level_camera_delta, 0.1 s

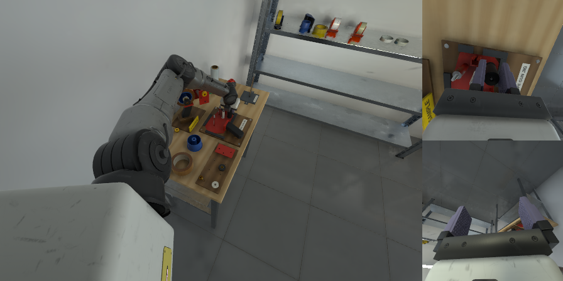R 447 365 -206, 6 99 10, -97 8 -23, 94. L 114 711 740, 16 93 34, 90 0 -43, 27. Base. Head 86 54. Camera 788, 0 81 58, 100 0 0

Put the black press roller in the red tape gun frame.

R500500500 L500508500500500500475 B500500500
